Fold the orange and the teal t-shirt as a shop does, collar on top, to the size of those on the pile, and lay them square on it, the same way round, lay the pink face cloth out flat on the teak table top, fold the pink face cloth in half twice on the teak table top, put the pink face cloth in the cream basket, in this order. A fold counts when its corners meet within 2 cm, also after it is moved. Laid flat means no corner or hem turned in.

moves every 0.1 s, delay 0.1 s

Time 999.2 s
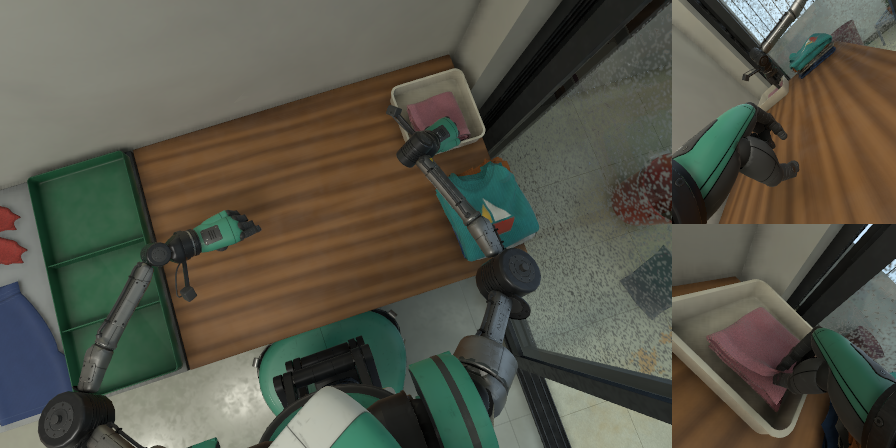C581 R567781353504599514582489557000t515538626i516556627m506543574r490541566l479539560e589727259 L450767288535591521415540467021t515479625i515428625m506457575r490460566l478461560e386719194

Rt501515495i502485495m501500497r500500497l501500497
hold
Rt501516496m500500497r499500497l501500497
Rm500500497r499500497l500500497
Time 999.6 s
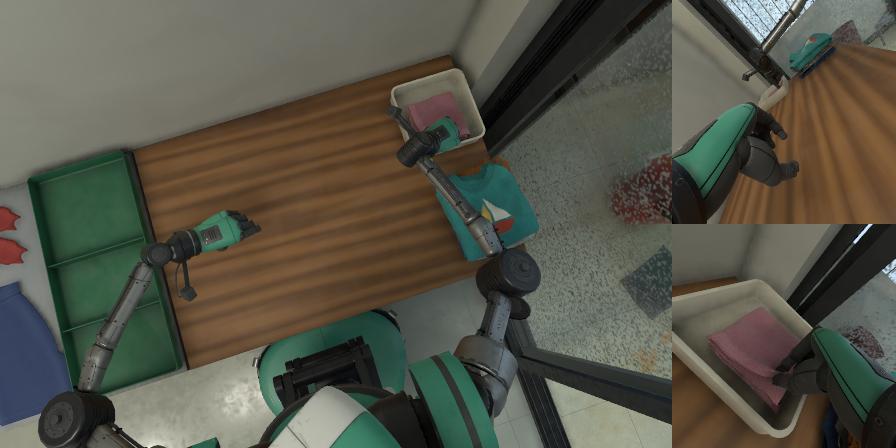C581 R567781353504599513582489557000t515537626i516554626m507544571r491540563l479539557e589727259 L450767288535591521415540467021t515479625i515428625m506457575r490460566l478461560e386719194

Rm500500497
R500498500m500500497r500500497l500501498
R500496499m500500497
R500495499m500500497r500501498l500501499
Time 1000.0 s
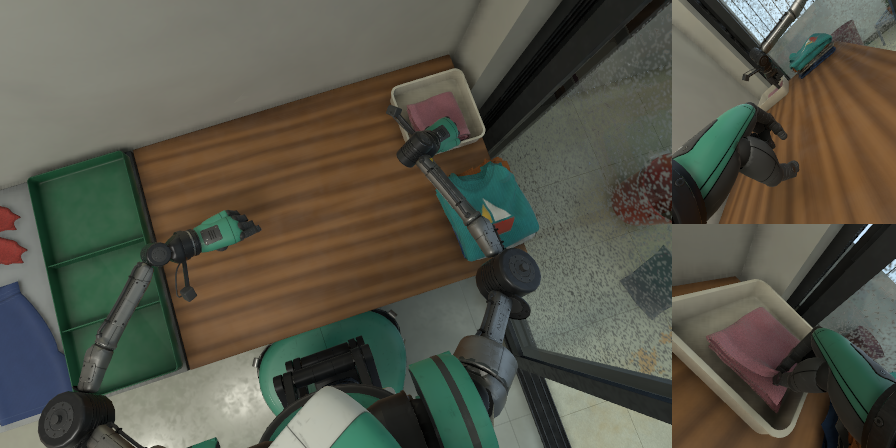C581 R567781353504599513582489557000t515538627i516554626m506544568r490540560l479539554e589727259 L450767288535591521415540467021t515479625i515428625m506457575r490460566l478461560e386719194

R499495499m500501498l500501499
R498495499r500501499l500501499
R498495498r500501499
R498496497r500501499
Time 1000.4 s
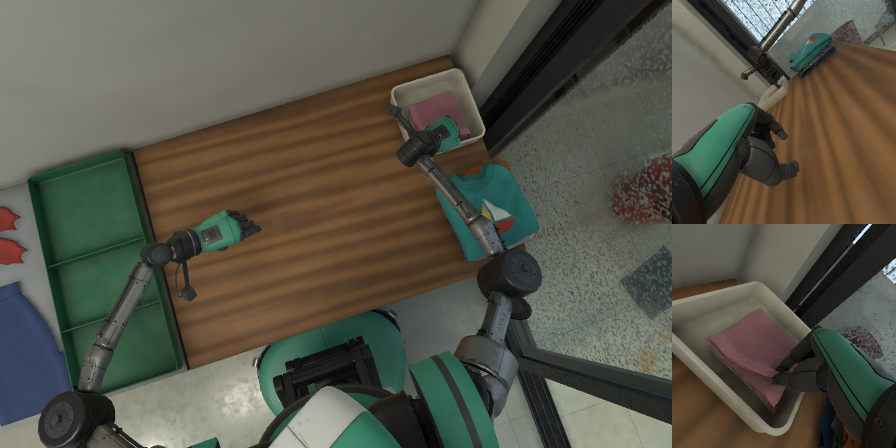C581 R566779353504599513582489557000t515538627i516554626m506544565r490541558l478541553e589727259 L450767288535591521415540467021t515479625i515428625m506457575r490460566l478461560e386719194

R498497496
R498498497
R499499498
hold
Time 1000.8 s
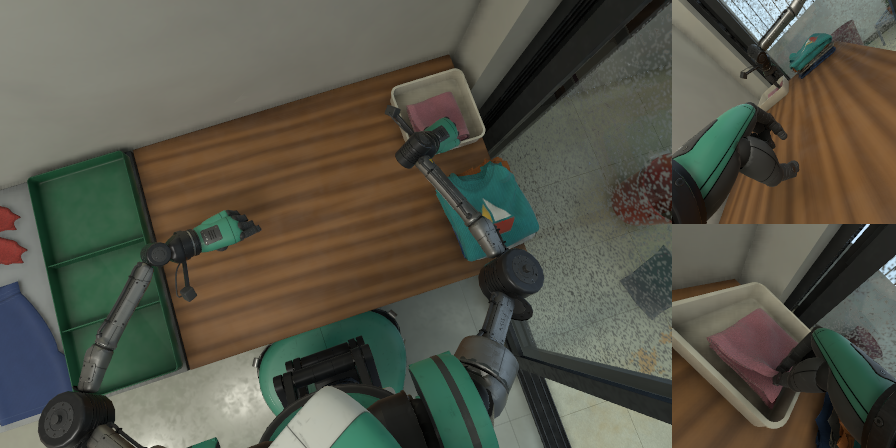C581 R565778352504599514582489557000t515538627i516554626m506545565r490542558l478541552e590727259 L450767288535591521415540467021t515479625i515428625m506457575r490460566l478461560e386719194

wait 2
R499498499
R499496499
R499495499
R500495498
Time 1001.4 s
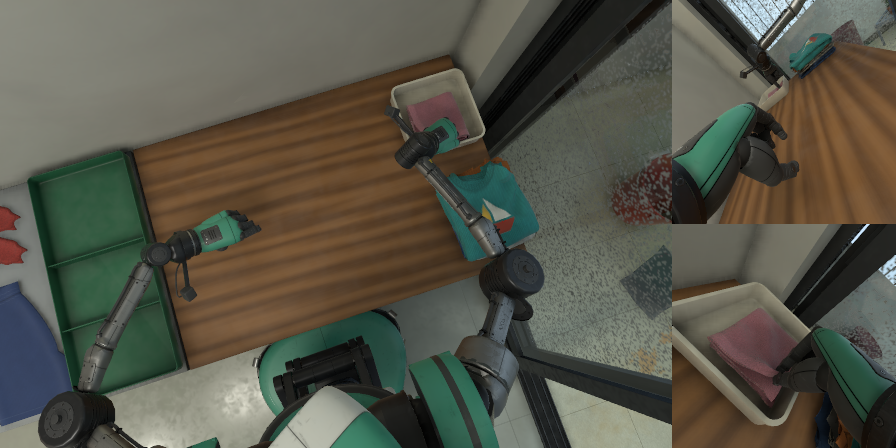C581 R565778351504599513582489557000t515538627i516554626m506545565r490542558l478541552e590727259 L450767288535591521415540467021t515479625i515428625m506457575r490460566l478461560e386719194

R499495498
R499496499
R499497500
hold
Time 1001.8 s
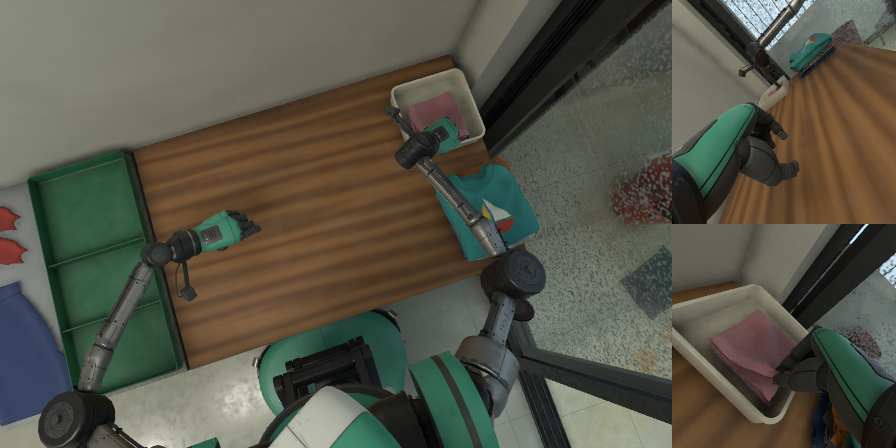C581 R565776351504599513582489557000t515538627i516554626m506545565r490542558l478541552e590726258 L450767288534591521415540467021t515479625i515428625m506457575r490460566l478461560e386719194

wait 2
Rt501512496i502490497
Rt500500499i500502500m500499504r500499502l501499502
Rt500486499i498519501m500500506r500498507l500499503
Rt500483498i498523500m500500506l500498506
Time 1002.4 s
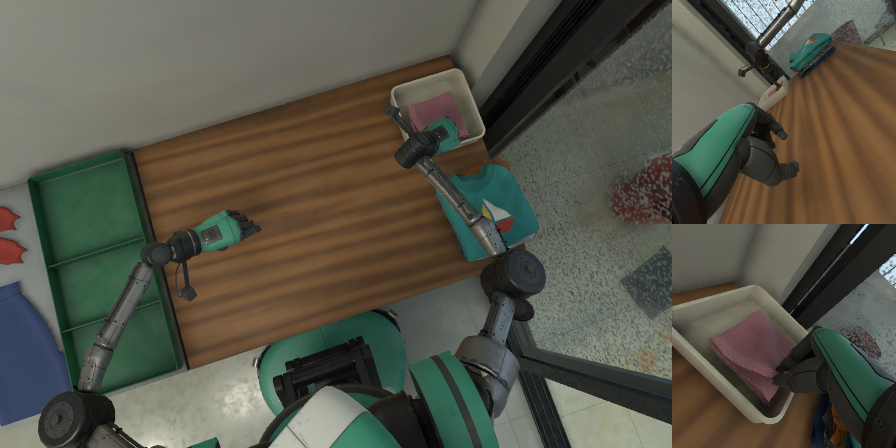C581 R565776351504599513582489557000t515536626i517554626m506544566r490542558l478541553e590726258 L450767288535591521415540467021t515479625i515428625m506457575r490460566l478461560e386719194

Rt500484498i498521499m500500506
Rt500491499i500507498r500500502l501500504
Rt500497500m500500502r500500502
hold
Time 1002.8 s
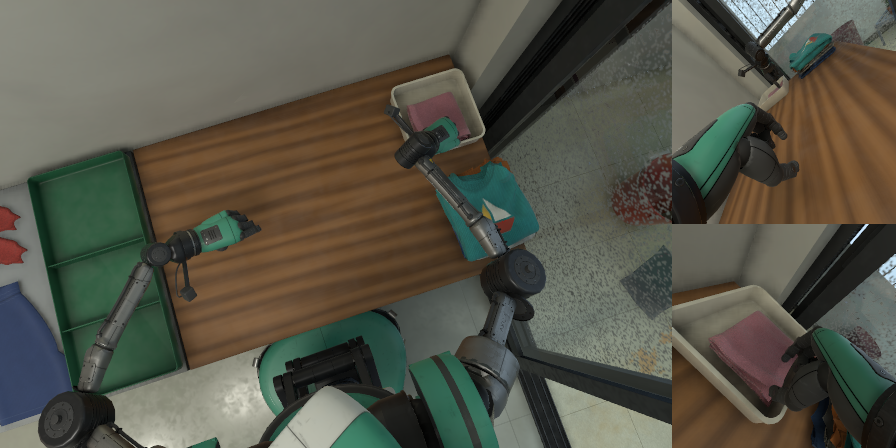C581 R565776351504599513582489557025t515520624i514576626m506544574r490540565l478539559e590726258 L450767288535591521415540467021t515479625i515428625m506457575r490460566l478461560e386719194

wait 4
R500499500
R500497500
R500494500
R500492500
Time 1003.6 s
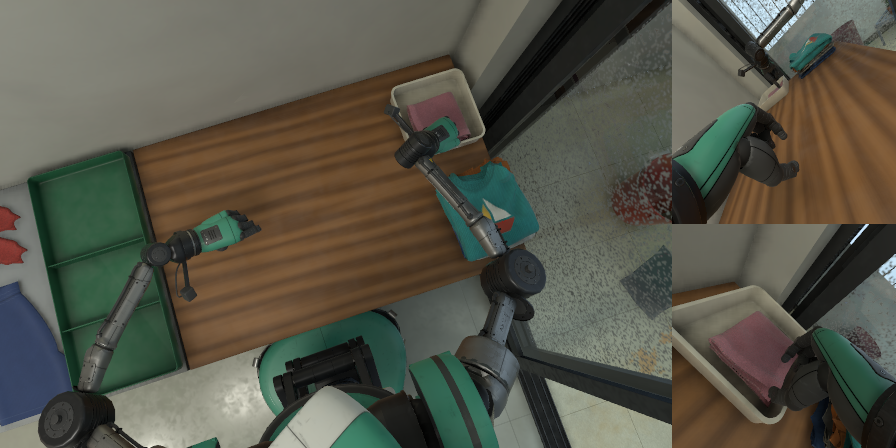C581 R565775351504599513582489557025t515519625i515574625m506544574r490540566l479539560e590726259 L450767288535591521415540467021t515479625i515428625m506457575r490460566l478461560e386719194

R500491500
R500489500
R500488501
R500487501
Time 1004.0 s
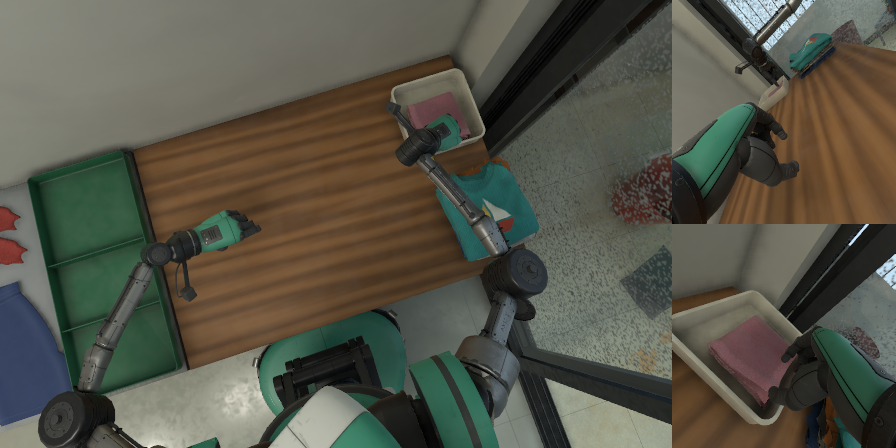C581 R565771351504599514582489557025t515519625i515574625m506544574r490540566l479539560e591725259 L450767288535591521415540467021t515479625i515428625m506457575r490460566l478461560e386719194

R500487501e501493502
R500485501e501492502
R501487501
hold
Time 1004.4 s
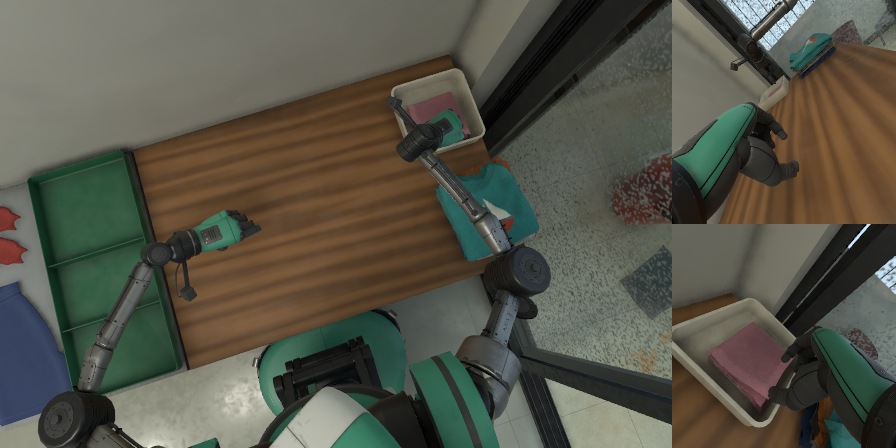C581 R565766352504599513582489557025t515519625i515574625m506544574r490540566l479539560e591723260 L450767288535591521415540467021t515479625i515428625m506457575r490460566l478461560e386718194

hold
hold
R499500504
R498500509501499499500
R497501514501499498500
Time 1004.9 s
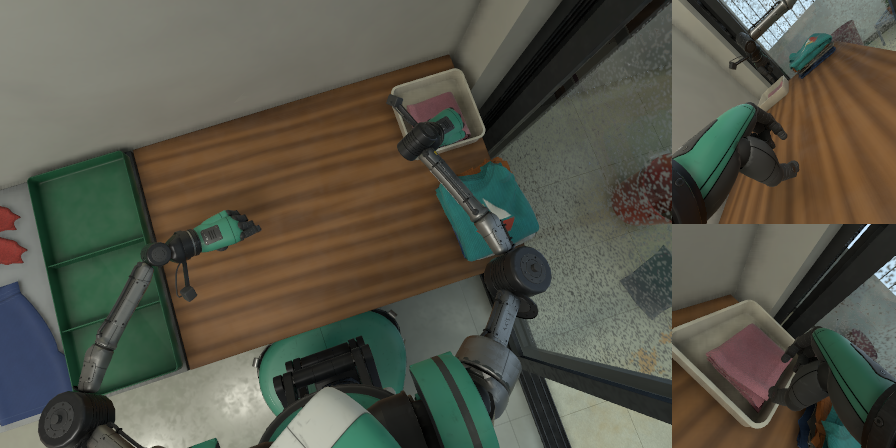C581 R565765352504599513582489557025t515519625i515574625m506544574r490540566l479539560e591722260 L450767288535591521415540467021t515479625i515428625m506457575r490460566l478461560e386718194

R496502516501498498500
R496504517502498498500
R496505518502498498500
R496506518502498498500
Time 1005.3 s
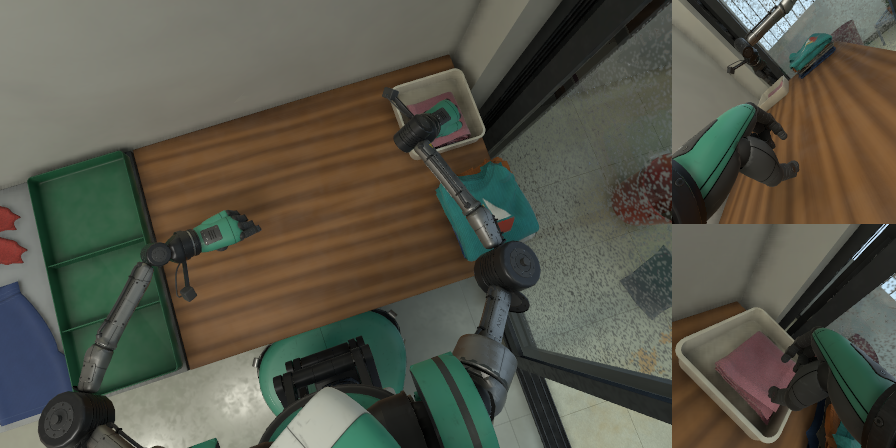C581 R564766359506599515580486558025t515519625i515574625m506544574r490540566l479539560e586722263 L450767288534591521415540467021t515479625i515428625m506457575r490460566l478461560e386718194

R496506518502498497500
R496507517502498497500
R496509516502498497500
R496509515503498498500
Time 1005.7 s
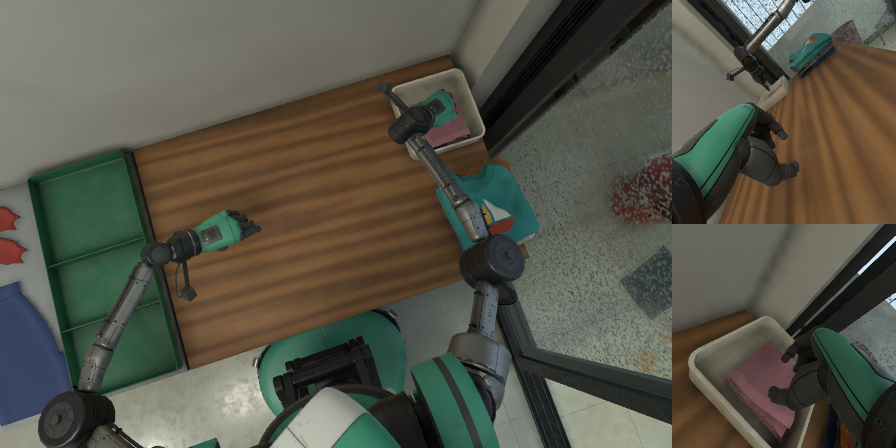C581 R562768366509598517578482560025t515519625i515574625m506544574r490540566l479539560e578723266 L450767288534591521415540467021t515479625i515428625m506457575r490460566l478461560e386718194

R496510514503498498500
R497510512502498498500
R498511510501498498500
R498511508501498499500
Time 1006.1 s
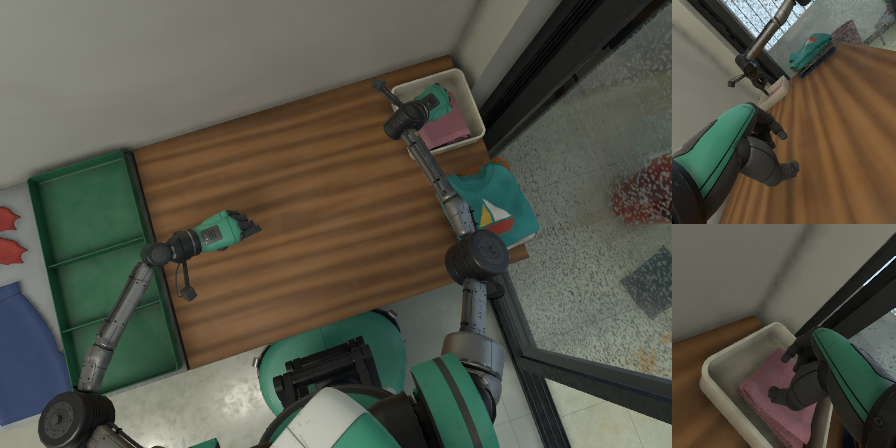C581 R561772372511597520576478562025t515519625i515574625m506544574r490540566l479539560e571723268 L450767288534591521415540467021t515479625i515428625m506457575r490460566l478461560e386718194

R499511506501498499500
R499510505
R499509504501499499500
hold
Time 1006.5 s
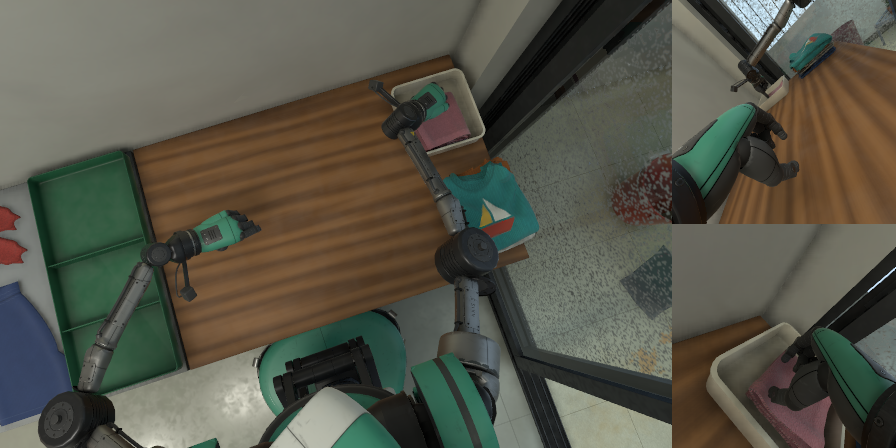C581 R560777375512597521574477563025t515519625i515574625m506544574r490540566l479539560e567724269 L450767288534591521415540467021t515479625i515428625m506457575r490460566l478461560e386718194

hold
hold
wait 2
R499499500
R499498501
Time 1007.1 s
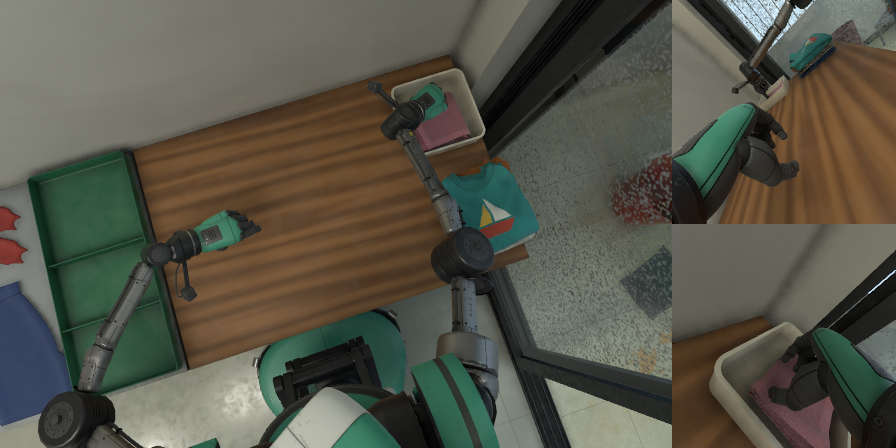C581 R560778376513597522573476563025t515519625i515574625m506544574r490540566l479539560e565724269 L450767288535591521415540467021t515479625i515428625m506457575r490460566l478461560e386718194

R499497501
R499498501
R499499501
R499499502
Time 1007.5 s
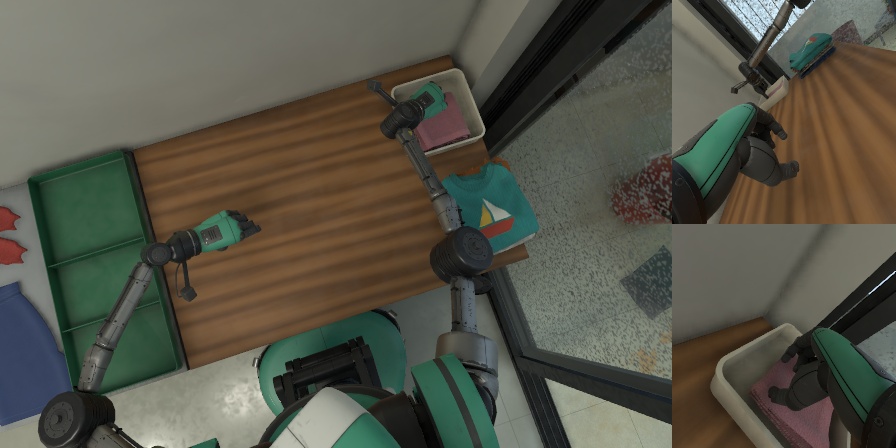C581 R560778376513597522573476563025t515519625i515574625m506544574r490540566l479539560e565723269 L450767288535591521415540467021t515479625i515428625m506457575r490460566l478461560e386718194

R499499502
R498500502
R499500502
R499500501
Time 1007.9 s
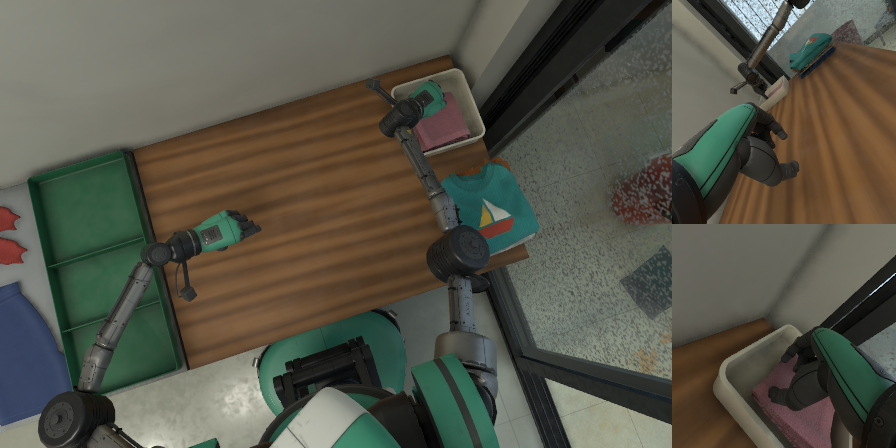C581 R559778377513597522573476563025t515519625i515574625m506544574r490540566l479539560e563723270 L450767288535591521415540467021t515479625i515428625m506457575r490460566l478461560e386718194

hold
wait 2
R500497500
R500494501
R500491501
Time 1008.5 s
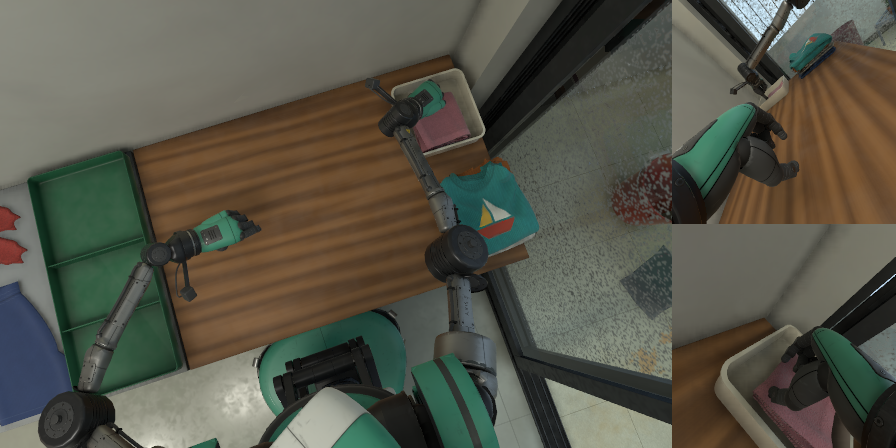C581 R559777377513597522573476563025t515519625i515574625m506544574r490540566l479539560e562723270 L450767288535591521415540467021t515479625i515428625m506457575r490460566l478461560e386718194

R499490501500501501500
R499489499499502502500
R500488497498502503500
R502488493497503503500
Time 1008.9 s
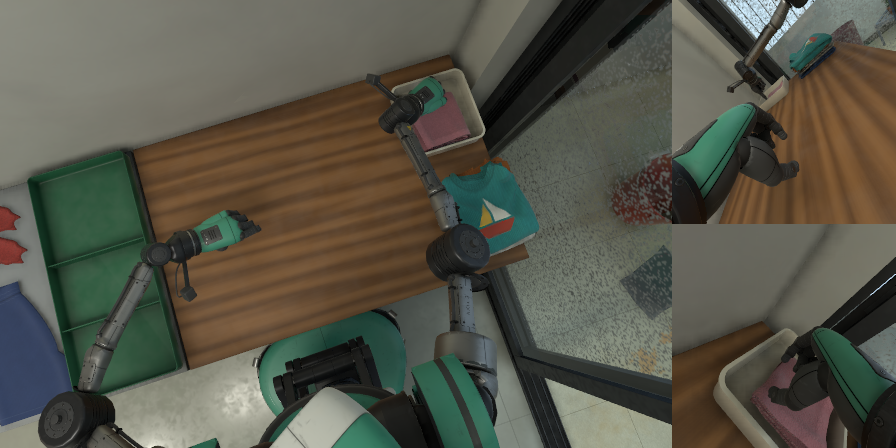C581 R558774377512597522574477563025t515519625i515574625m506544574r490540566l479539560e563721270 L450767288535591521415540467021t515479625i515428625m506457575r490460566l478461560e386718194

R503488491497504504500
R504488488497504504500
R504489485497503504500e521498497
R504490484497503503500
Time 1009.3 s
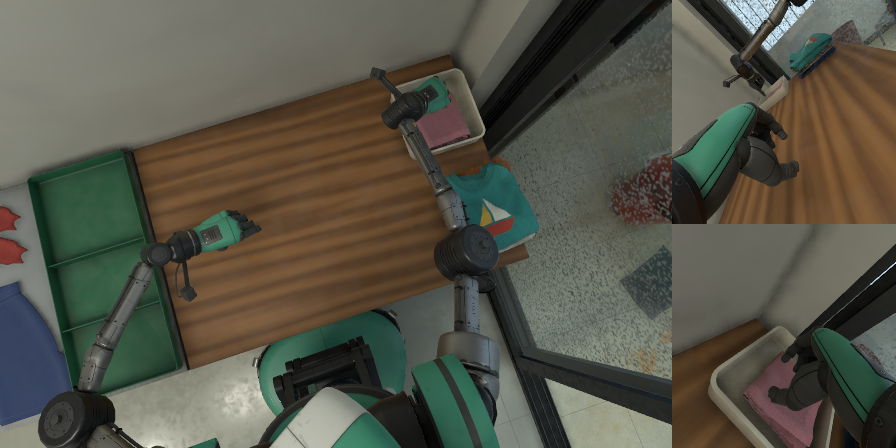C581 R559769374508598518578483560025t515519625i515574625m506544574r490540566l479539560e567721270 L450767288535591521415540467021t515479625i515428625m506457575r490460566l478461560e386718194

R504491484498503503500
R503493485498502502500
R504494487498502502500
R502496492
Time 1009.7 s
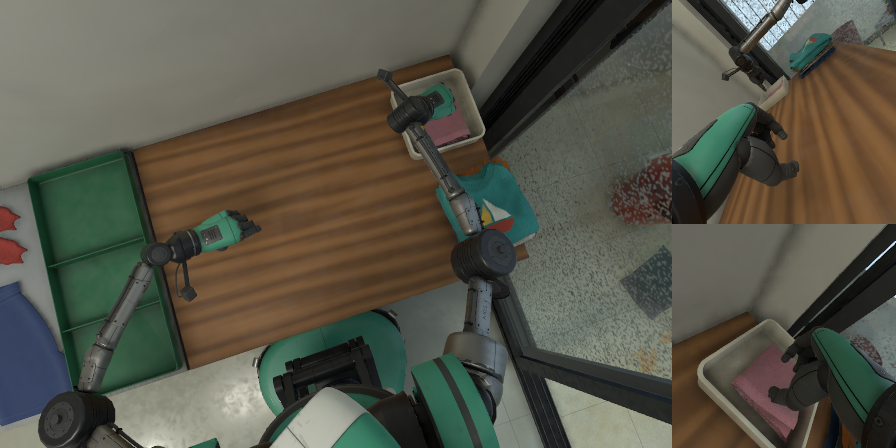C581 R561766367505599515581488557025t515519625i515574625m506544574r490540566l479539560e575721268 L450767288535591521415540467021t515479625i515428625m506457575r490460566l478461560e386718194

hold
hold
hold
hold
R501501496t500503500i500497500
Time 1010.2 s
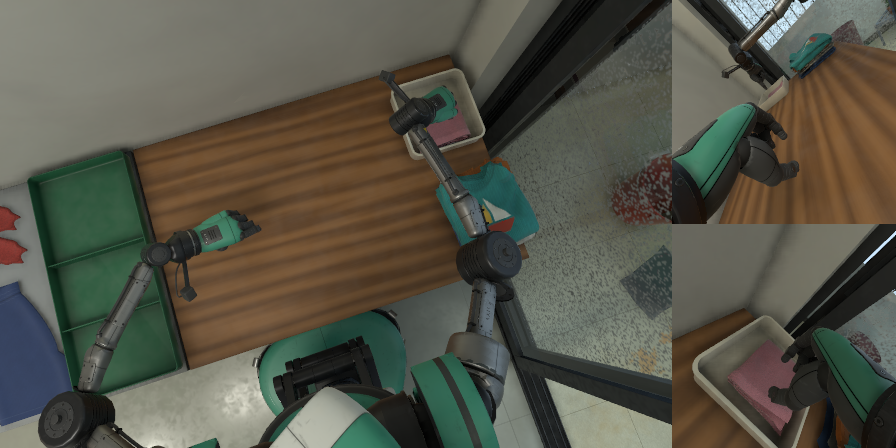C581 R561765365504599513582489557025t515519625i515574625m506544574r490540566l479539560e577721267 L450767288535591521415540467021t515479625i515428625m506457575r490460566l478461560e386718194

R502504492500501500500t500506499r500500499l500500499
R503506488500502501500t501509498i501493499m500500497r500500497l500500497
R503507487499503501500t500502500i500499500m500499500r500501500l500499500
R503508486499503501500t500498500m500500501r500500501l500500501
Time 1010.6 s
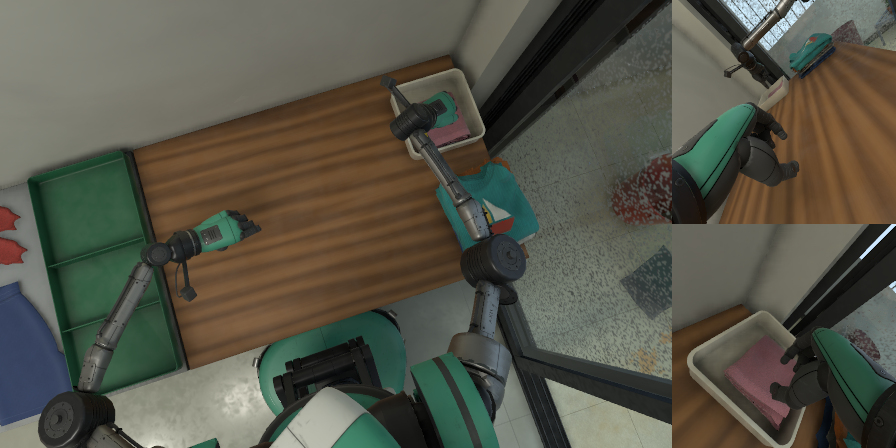C581 R562767362503599513583490555016t515526624i516570625m506544572r490540564l479539558e580722266 L450767288535591521415540467021t515479625i515428625m506457575r490460566l478461560e386718194

R503509486499503501500
R503511486499503501500
R503512487499504501500
R503513488500504501500
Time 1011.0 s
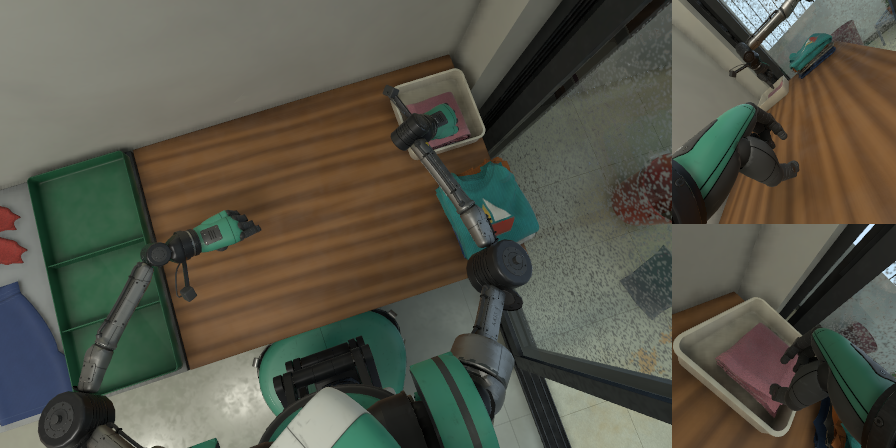C581 R563771356502599512585492552020t515523624i515572625m507544574r490540566l479539560e583724263 L450767288535591521415540467021t515479625i515428625m506457575r490460566l478461560e386718194

R503513490500503501500
R503513492499502501500
R502512493
R501512495
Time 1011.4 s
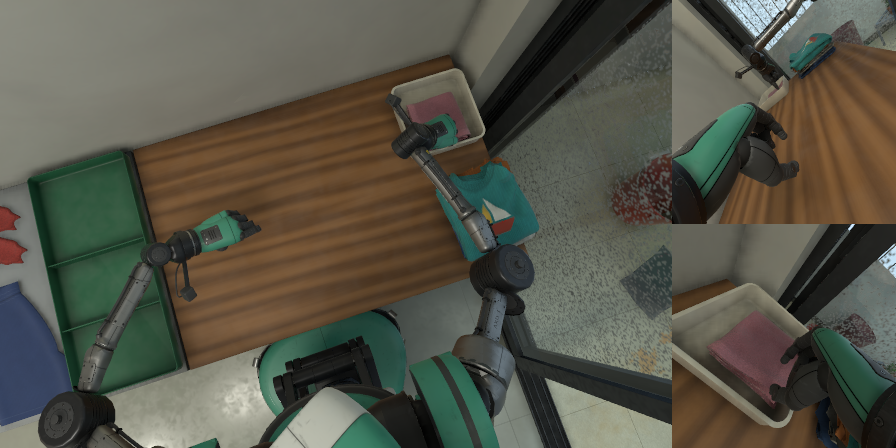C581 R564776353501599511587493548020t515523624i515572625m507544574r490540566l479539560e585726261 L450767288535591521415540467021t515479625i515428625m506457575r490460566l478461560e386718194

R501511496
R501510498
R501507499500500501500
R501504499
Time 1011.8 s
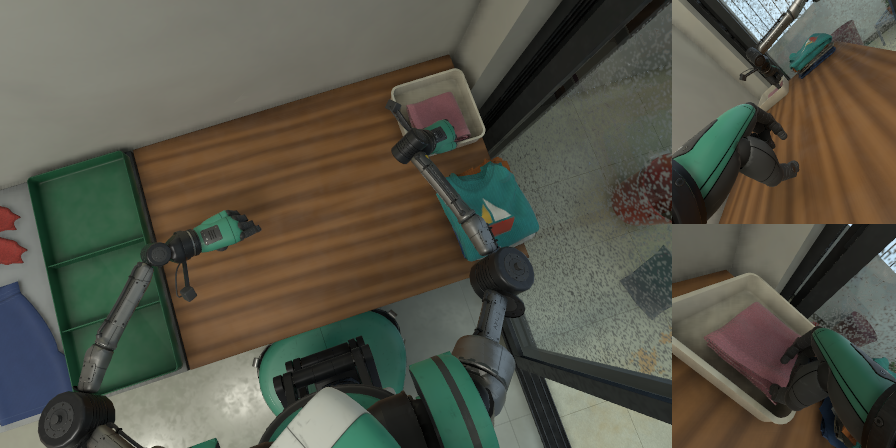C581 R564781351501599511587494548020t515523624i515572625m507544574r490540566l479539560e586728260 L450767288535591521415540467021t515479625i515428625m506457575r490460566l478461560e386718194

hold
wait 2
R501499500t500504500i500495500
R502499501500500499500
R503499502i500495500
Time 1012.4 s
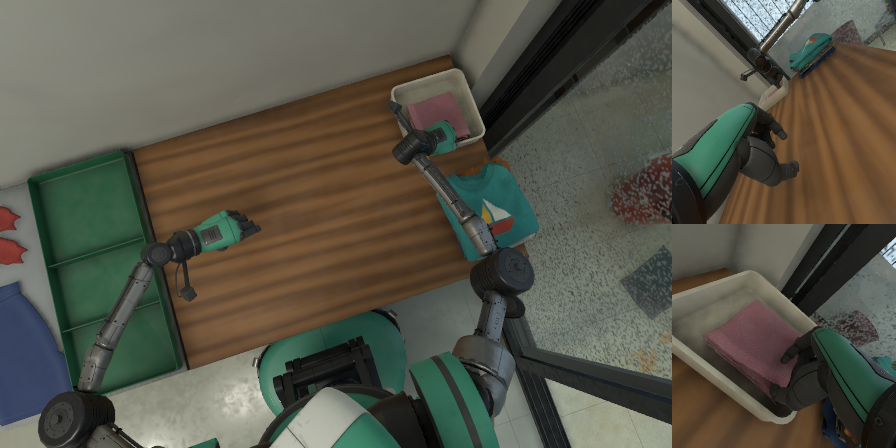C581 R565781351500599511587494548019t515523624i515571625m507544574r490540566l479539560e586728259 L450767288535591521415540467021t515479625i515428625m506457575r490460566l478461560e386718194

R503499502t500503500i500495500
Rt500503500i500495500
R503499501t500503500i500495500
R503499501t500503500i500494500
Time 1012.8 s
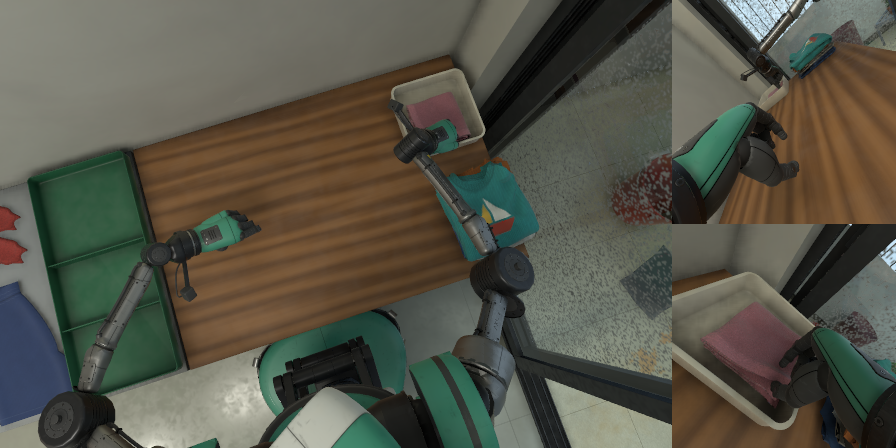C581 R566781352501599511587494548011t515528624i515564626m507544574r490540566l479539560e586728260 L450767288535591521415540467021t515479625i515428625m506457575r490460566l478461560e386718194

R503499501501500499500t500503500i501494500
R501499501t500504500i501494500
Ri501494500
Rt500504500i501494499
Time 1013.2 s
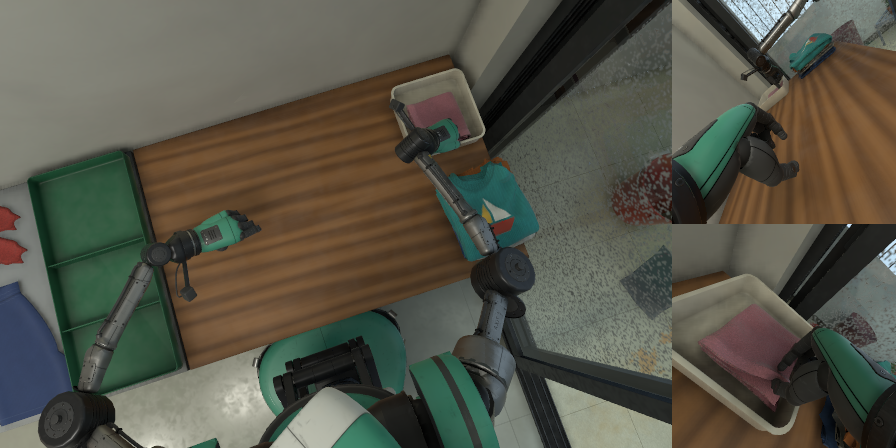C581 R567781352502599512587492548005t515531624i516558626m507544574r490540566l479539560e586728260 L450767288535591521415540467021t515479625i515428625m506457575r490460566l478461560e386718194

Rt500504500i501494499
Rt500504500i501494499
R501500500t499505500
Rt500506500i501494499
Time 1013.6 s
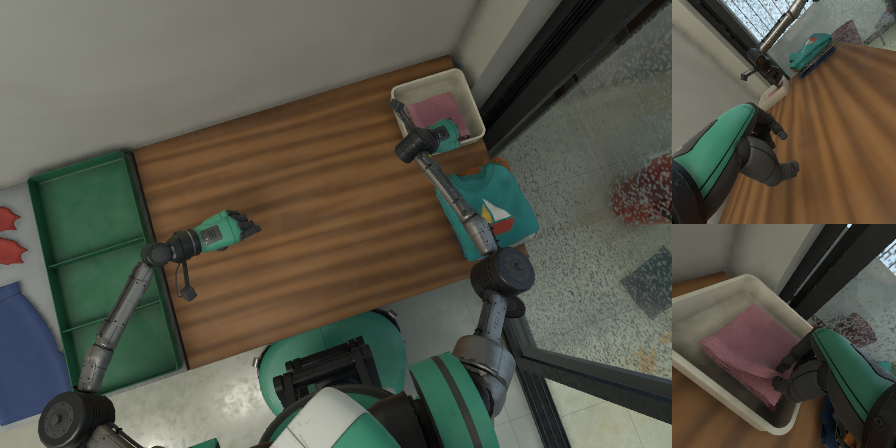C581 R567781352502599512587492548000t515534625i517553626m507544574r490540566l479539560e586728260 L450767288535591521415540467021t515479625i515428625m506457575r490460566l478461560e386718194

Rt500507499
Rt500504499i500497499
Rt500508497i500492497m500500499r500500499l500500499
Rt500510497i501489497m500500497r500500497l500500497
R500499500t501510497l501500497
